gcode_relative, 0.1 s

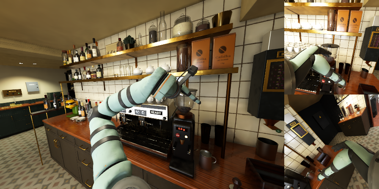R 371 -89 472, 27 93 -24, 93 -32 -19, 81, tips 13 -10 103, 18 89 104, 3 90 105. L 339 403 565, 83 -6 -55, -25 -93 -27, 81, tips 13 10 103, 18 -89 104, 3 -89 105. Camera 44 90 637, 26 95 -15, 96 -27 -5

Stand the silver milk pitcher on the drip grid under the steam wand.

T1 G91 G1 X-0.7 Y-0.1 Z-0.4
T2 G91 G1 X16.8 Y-3.7 Z-2.2 A-2.9 B-1.3 C-1.4 S80.6
